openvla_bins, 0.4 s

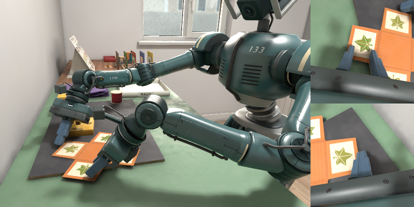R -281 111 655, -25 91 -32, -97 -25 7, 0. L -147 154 548, -67 66 35, 15 -34 93, 35. Base. Camera 1160, 3 -94 -34

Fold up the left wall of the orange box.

131 113 122 126 135 111 0 128 128 128 128 128 128 82 128 128 128
